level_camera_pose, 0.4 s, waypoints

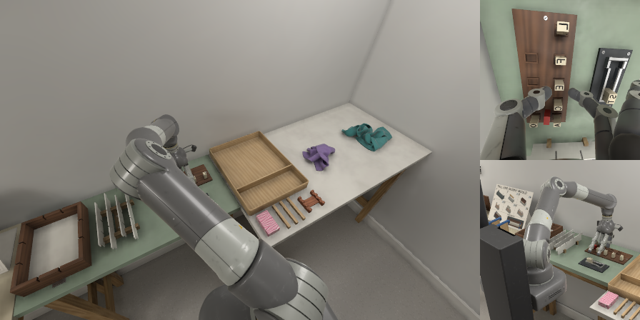R -273 772 626, 4 100 -6, 49 -7 -87, 30, tips 0 -28 176, 30 124 157, 0 26 178, -30 125 157. Camera 1702, 0 72 69, 100 0 0
R432693407504600494549493413030t500500500i500500500m500500500r500500500

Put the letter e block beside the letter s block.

R432699407503600495549494413030
